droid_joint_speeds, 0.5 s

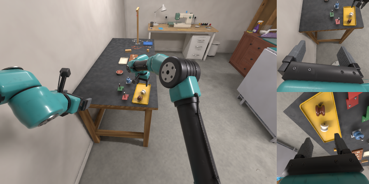R joints -18 55 71 -29 57 60, 777 -88 154, 13 -5 -99, 45 89 1, 64. L joints -10 -11 131 113 -21 35, 416 225 363, 79 -3 -61, -25 -93 -27, 94. Camera 53 -6 708, 74 -5 -67, -7 -100 0

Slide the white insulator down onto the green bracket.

[0.04, 0.16, -0.11, -0.03, 0.01, 0.36, 0.32, 0.00, 0.00, 0.00, 0.00, 0.00, 0.00, 0.00]
